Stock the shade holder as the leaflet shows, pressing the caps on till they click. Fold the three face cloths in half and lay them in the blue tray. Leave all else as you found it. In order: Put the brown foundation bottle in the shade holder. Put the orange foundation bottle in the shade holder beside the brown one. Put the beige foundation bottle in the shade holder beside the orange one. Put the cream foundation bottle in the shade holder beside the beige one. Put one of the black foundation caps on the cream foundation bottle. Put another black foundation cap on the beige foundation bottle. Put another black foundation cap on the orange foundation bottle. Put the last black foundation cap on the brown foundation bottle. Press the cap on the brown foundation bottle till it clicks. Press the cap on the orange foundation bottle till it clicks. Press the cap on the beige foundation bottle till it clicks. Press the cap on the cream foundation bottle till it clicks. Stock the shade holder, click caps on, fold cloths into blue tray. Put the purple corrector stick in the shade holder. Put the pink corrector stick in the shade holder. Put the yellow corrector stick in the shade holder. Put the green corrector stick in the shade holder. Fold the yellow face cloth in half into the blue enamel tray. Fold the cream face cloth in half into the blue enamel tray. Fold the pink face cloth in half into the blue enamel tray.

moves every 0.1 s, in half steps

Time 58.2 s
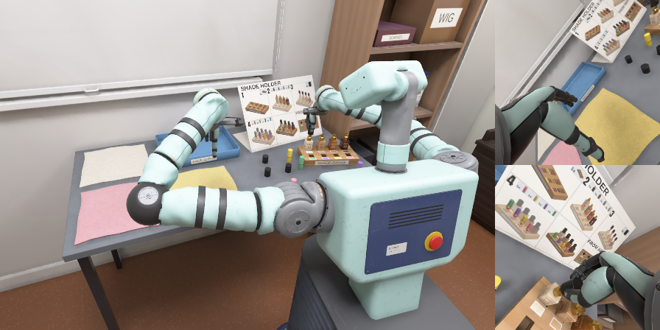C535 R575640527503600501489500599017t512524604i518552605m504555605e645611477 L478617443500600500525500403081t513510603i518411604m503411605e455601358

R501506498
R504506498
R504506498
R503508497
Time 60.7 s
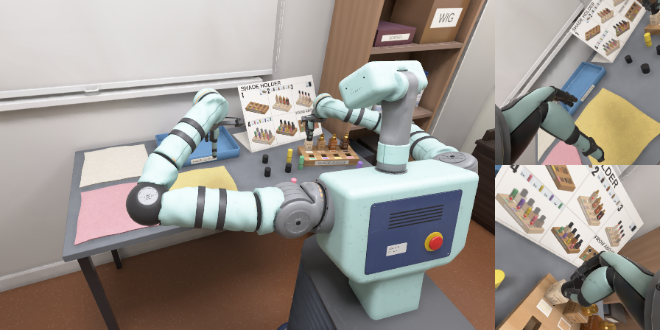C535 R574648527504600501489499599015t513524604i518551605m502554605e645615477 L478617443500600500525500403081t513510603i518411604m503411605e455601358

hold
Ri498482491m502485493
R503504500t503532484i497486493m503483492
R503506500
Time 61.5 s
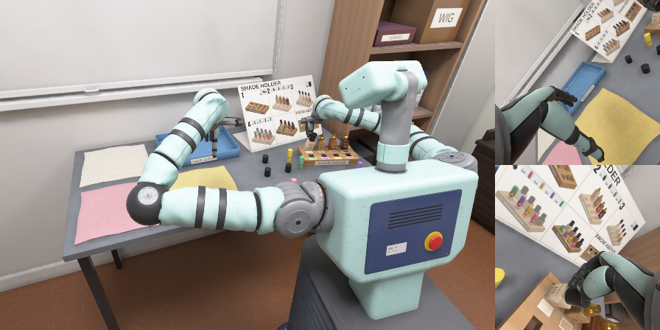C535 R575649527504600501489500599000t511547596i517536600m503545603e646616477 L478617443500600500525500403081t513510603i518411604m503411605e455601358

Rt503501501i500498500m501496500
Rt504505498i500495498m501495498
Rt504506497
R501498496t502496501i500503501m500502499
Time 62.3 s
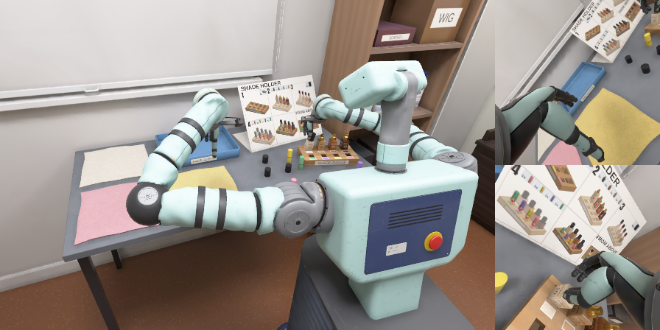C535 R573649527501600500489500599032t513517604i519562605m503563605e645616477 L478617443500600500525500403081t513510603i518411604m503411605e455601358

Rt500486500i499508500
R500496497t500496500
hold
R501496498t500502500
hold
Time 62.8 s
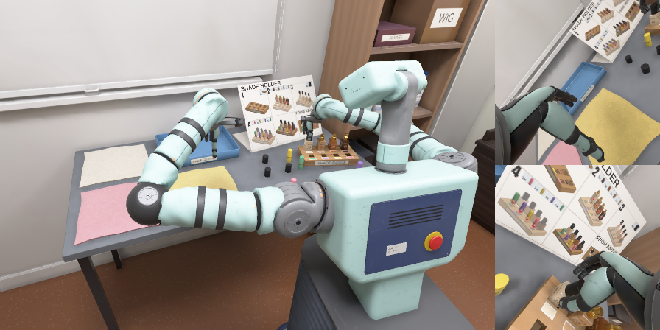C535 R573649527501600500489500599044t513511604i518568605m503568606e645616477 L478617443500600500525500403081t513510603i518411604m503411605e455601358

hold
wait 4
R503484497
R503470497
R501460498
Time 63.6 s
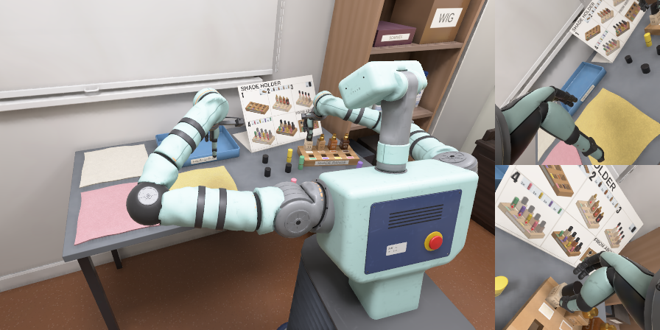C535 R573645527500600500489500599044t513511604i518568605m503568606e645614477 L478617444500600500525500403081t513510603i518411604m503411605e455601358

R500456494
R491460479500498500500
R480468465500496500500
R469488450500494500500
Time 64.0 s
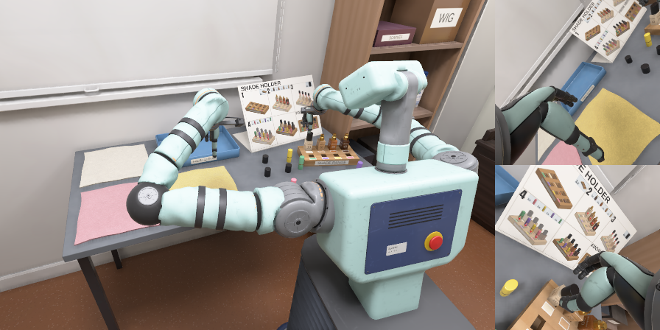C535 R569638521500600500487500599044t513511604i518568605m503568606e643610477 L478617443500600500525500403081t513510603i518411604m503411605e455601358

R459504440502492501500
R456512434500490500500
R457514433499490502500
R456516431499492502500
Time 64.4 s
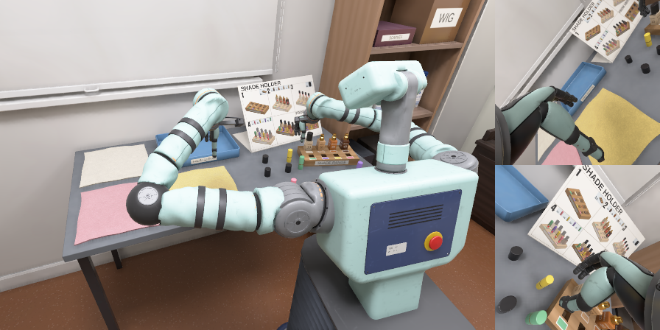C535 R559641507500600500480500598044t513511604i518568605m503568606e639611477 L478617443500600500525500403081t513510603i518411604m503411605e455601358

R457518433500492500500
R462528439500492500500
R467542449499492502500
R480554468
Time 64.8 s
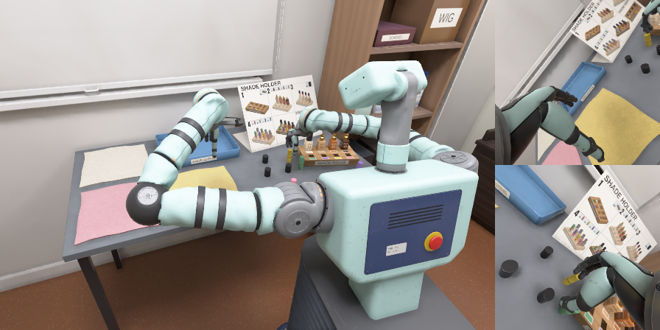C535 R551650495500600500475500597044t513511604i518568605m503568606e632614476 L478617443500600500525500403081t513510603i518411604m503411605e455601358

R491558482
R498556493
R501550498
R503542497
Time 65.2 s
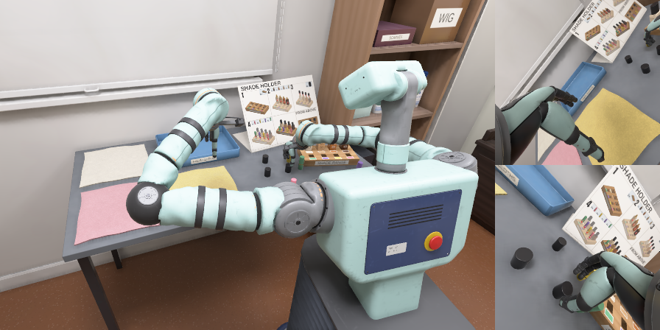C535 R550662494500600500475500597044t513511604i518568605m503568606e631622475 L478617444500600500525500403081t513510603i518411604m503411605e455601358

R503534497
R503524500
R503516500
R503506500
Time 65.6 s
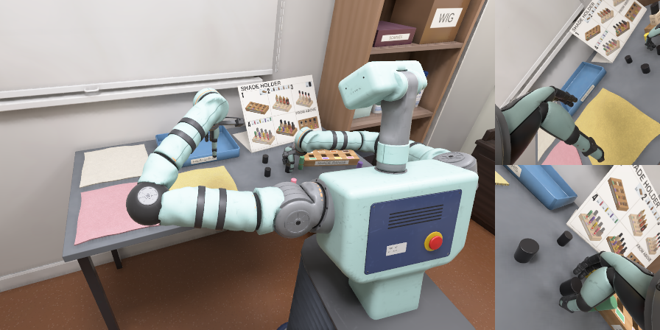C535 R550667494500600500475500597044t513511604i518568605m503568606e632626474 L478617443500600500525500403081t513510603i518411604m503411605e455601358

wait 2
Rt500503500i500497500m500497500
Rt500505500i500495500m500495500
Ri500495500m500495500
Rt500504500i500495500m500494500
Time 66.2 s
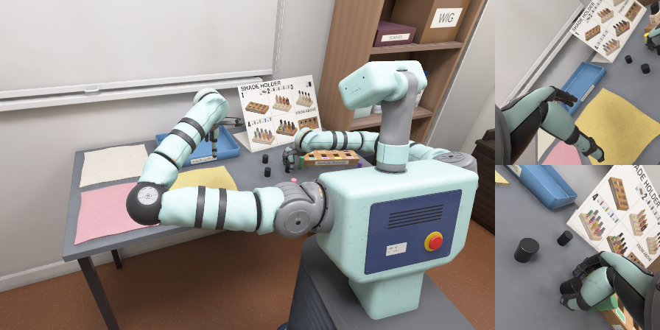C535 R550668494500600500475500597036t513514604i518564605m503564605e632626474 L478617443500600500525500403081t513510603i518411604m503411605e455601358

Rt500504500i500494500m500494500
Rt499504500i500495500m500494500
Rt499504500i500494500m500494500
Rt500504500i500494500m500494500
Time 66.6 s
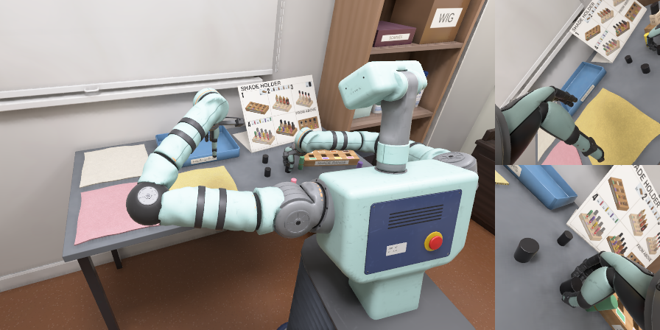C535 R550668494500600500475500597025t513519604i518557606m503557606e632626474 L478617443500600500525500403081t513510603i518411604m503411605e455601358

Rt500504500i500494500m500494500
Rt500504500i500494500m500494500
Rt500502499i500498499m500499499
Rt501507498i500496498m501498498
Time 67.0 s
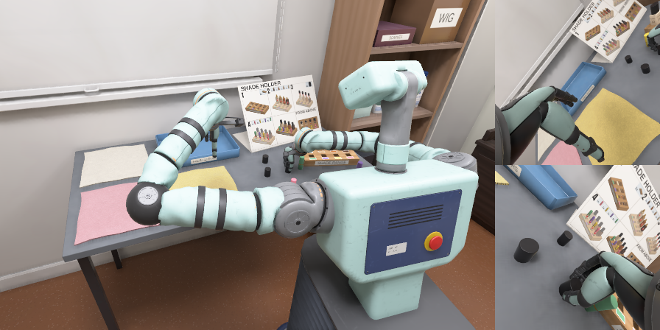C535 R550668494500600500475500597020t513519605i518552606m503552606e632626474 L478617443500600500525500403081t513510603i518411604m503411605e455601358

Rt501513497i499494498m501497498
Rt501513497i499493498
Rt501513497m500495498
Ri500492497
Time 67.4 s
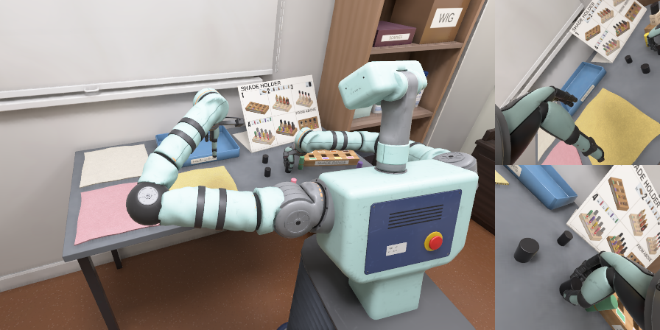C535 R550668494500600500475500597018t513521604i518553605m504553605e632626474 L478617443500600500525500403081t513510603i518411604m503411605e455601358

hold
hold
R503486497
R503472497
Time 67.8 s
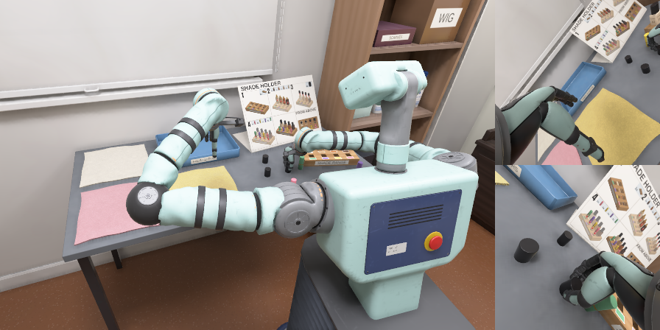C535 R550667494500600500475500597018t513521604i518552605m503552605e632626474 L478617444500600500525500403081t513510603i518411604m503411605e455601358

R501462498
R501454498e496470507
R501446498
R501438498
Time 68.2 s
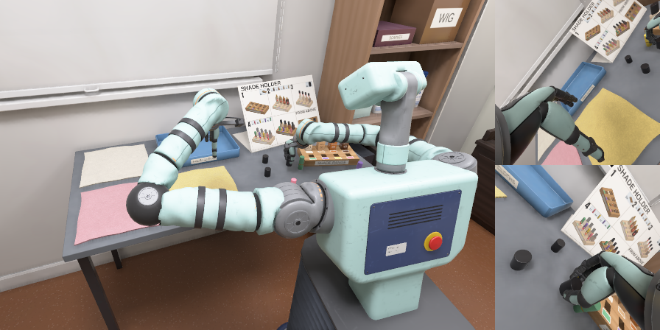C535 R550658494500600500475500597018t513521604i518552605m503552605e631619476 L478617443500600500525500403081t513510603i518411604m503411605e455601358

R501430498
R506426500
R513424506
R523430517
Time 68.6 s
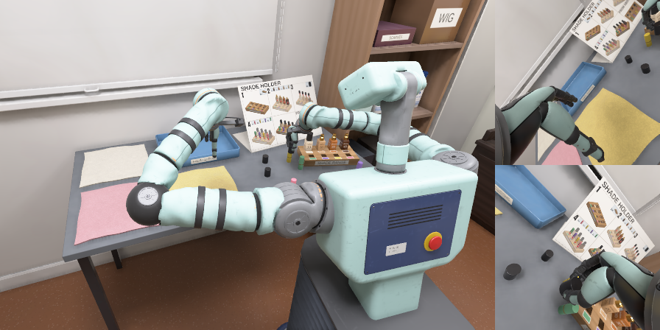C535 R551642494500600500475500597018t513521604i518552605m503552605e632610477 L478617443500600500525500403081t513510603i518411604m503411605e455601358

R538448529500504500500
R552470541500506500500
R558484546500508500500
R559494547500508500500
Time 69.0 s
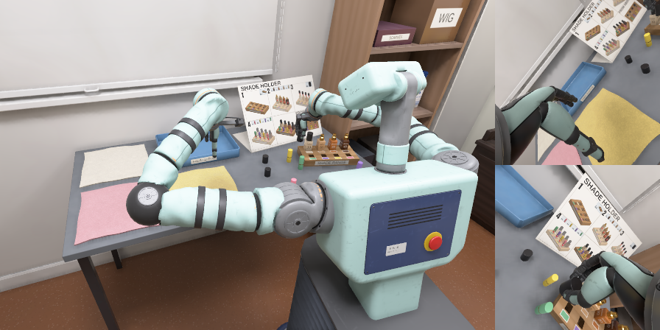C535 R561635503499600500479500598018t513521604i518552605m503552605e640606478 L478617444500600500525500403081t513510603i518411604m503411605e455601358

R559496547501506498500
R561496549501506498500
R561498549500506500500
R559496547500506500500
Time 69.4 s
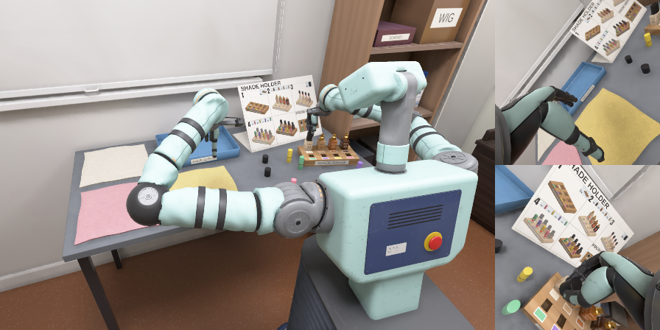C535 R574635515500600500483500599018t513521604i518552605m503552605e650607477 L478617443500600500525500403081t513510603i518411604m503411605e455601358

R556498545500506500500
R553498542500506500500
R548498536501506498500
R541500529501504498500
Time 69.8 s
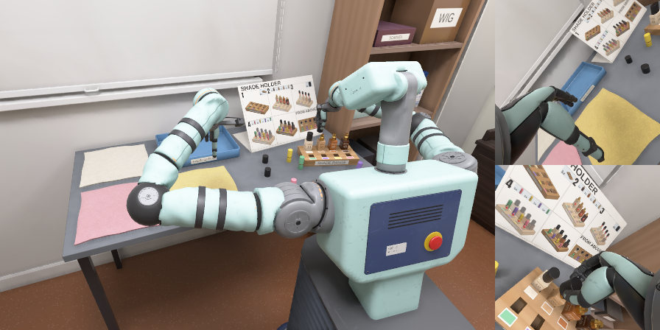C535 R585635524500600500487500599018t513521604i518552605m503552605e657608476 L478617444500600500525500403081t513510603i518411604m503411605e455601358

R529510522
R518518513502502501500
R509518505
R504514501
